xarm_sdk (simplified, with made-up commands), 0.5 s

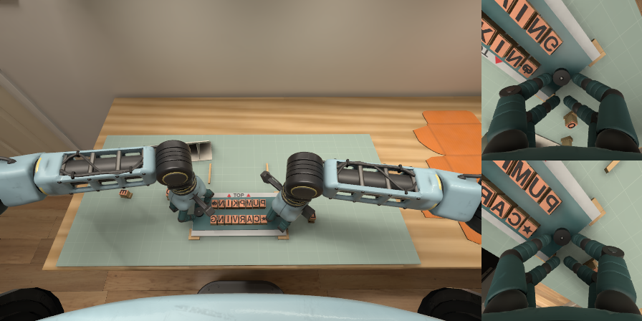R 323 -116 846, 1 0 -100, 72 -70 1, 27, tips 19 -22 131, 19 21 131, -19 10 127, -19 -10 127. L 348 127 847, 0 0 -100, -72 69 0, 27, tips 19 22 130, 19 -22 131, -19 -10 127, -19 10 127. Base. Head 0 57. Camera 122 0 1430, 54 0 -84, 0 -100 0
right.set_servo_cartesian([322.8, -116.0, 846.5, 179.7, -0.3, 45.9])
right.set_gripper_position(209)
right.move_thumb(19.1, -22.2, 130.6)
right.move_index(18.6, 21.5, 131.1)
right.move_middle(-18.6, 10.3, 127.2)
right.move_ring(-18.6, -10.3, 127.2)
left.set_servo_cartesian([347.5, 126.7, 846.8, 179.9, 0.2, -133.8])
left.set_gripper_position(209)
left.move_thumb(18.8, 22.0, 130.4)
left.move_index(18.6, -21.7, 131.2)
left.move_middle(-18.6, -10.0, 127.5)
left.move_ring(-18.6, 10.4, 127.3)
base.move(0.0, 0.0, 0.0)
head.move(0.0, 57.3)

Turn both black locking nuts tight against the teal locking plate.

right.set_servo_cartesian([343.7, -120.0, 846.3, 179.9, 0.3, 114.5])
right.set_gripper_position(211)
right.move_thumb(18.1, -22.1, 130.6)
right.move_index(18.6, 21.9, 131.0)
right.move_middle(-18.6, 21.3, 130.6)
right.move_ring(-18.6, -21.5, 130.5)
left.set_servo_cartesian([328.2, 130.6, 846.0, 180.2, 0.1, -65.6])
left.set_gripper_position(212)
left.move_thumb(18.8, 22.0, 131.4)
left.move_index(18.6, -22.2, 131.1)
left.move_middle(-18.6, -21.1, 130.7)
left.move_ring(-18.6, 21.5, 130.7)
base.move(0.1, 0.0, 0.0)
